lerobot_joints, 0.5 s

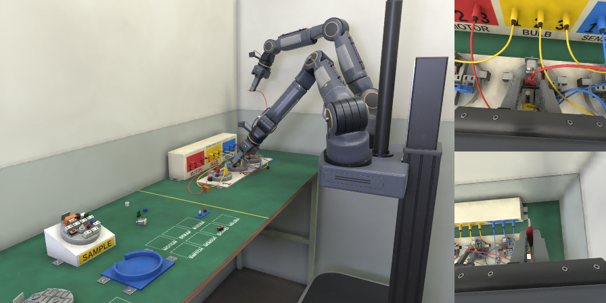R joints -28 31 -41 74 4 52 -10, 620 -269 349, 45 0 -89, 0 -100 0, 9. L joints -60 79 -51 102 -39 -12 85, 563 16 53, 64 0 -77, -1 -100 0, 30. Torso joints 536. Base. Camera -167 1399 483, 48 -84 -24, -87 -49 -1
{"right_j1.pos": -28.1, "right_j2.pos": 30.7, "right_j3.pos": -40.9, "right_j4.pos": 73.9, "right_j5.pos": 4.4, "right_j6.pos": 52.2, "right_j7.pos": -10.2, "right_grip.pos": 8, "left_j1.pos": -59.6, "left_j2.pos": 79.5, "left_j3.pos": -50.8, "left_j4.pos": 101.6, "left_j5.pos": -39.3, "left_j6.pos": -12.3, "left_j7.pos": 85.3, "left_grip.pos": 27, "t1.pos": 536.4, "forward.pos": 0.0, "left.pos": 0.0, "turn_left.pos": 0.0}

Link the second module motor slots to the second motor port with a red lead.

{"right_j1.pos": -35.4, "right_j2.pos": 36.5, "right_j3.pos": -39.8, "right_j4.pos": 80.2, "right_j5.pos": 5.3, "right_j6.pos": 43.5, "right_j7.pos": -0.5, "right_grip.pos": 0, "left_j1.pos": -67.1, "left_j2.pos": 68.7, "left_j3.pos": -51.9, "left_j4.pos": 113.2, "left_j5.pos": -42.0, "left_j6.pos": -9.9, "left_j7.pos": 84.7, "left_grip.pos": 27, "t1.pos": 536.5, "forward.pos": 0.0, "left.pos": 0.0, "turn_left.pos": 0.0}
